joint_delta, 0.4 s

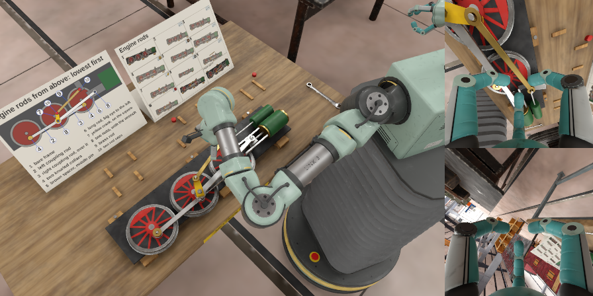R joints 67 88 -72 135 -136 44 105, 469 -312 211, 74 35 -58, -53 83 -16, 34, tips 0 -25 133, 22 13 133, -21 12 133. L joints 116 119 -101 121 -136 122 -3, 210 569 145, 14 -1 -99, 79 60 11, 32, tips 0 25 132, 21 -12 132, -20 -12 132. Torso joints 369. Base. Camera -370 743 1071, 51 -18 -84, -33 -94 0

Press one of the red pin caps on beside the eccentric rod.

R499500500500500499500501t500501500i500500500m500500500 L725586377634530308567499t500500501i500500501m499499501 B500500500
